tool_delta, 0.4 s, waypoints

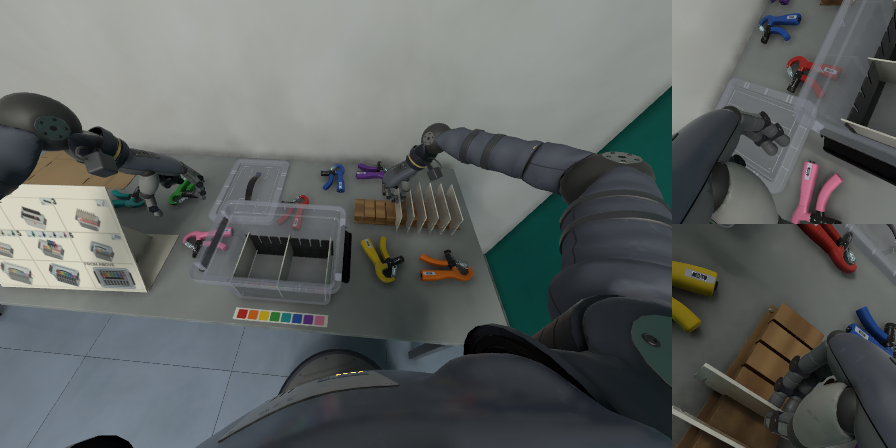R 199 543 498, 24 97 -2, -97 24 7, 0, tips 14 34 126, 21 47 120, 5 47 119, -10 40 66, -21 39 59. L -351 377 337, -12 98 -14, -61 -19 -77, 75, tips 15 -2 124, 24 -92 125, 6 -92 125, -10 -40 66, -21 -39 59. Base. Camera 622, 0 81 59, 100 0 0

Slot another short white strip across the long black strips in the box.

R500496483t503515495i499496499m500498499r500500500l500500500 L500500500500500500499t500499501i500500501m500500500r500500500l500500500 B500500500
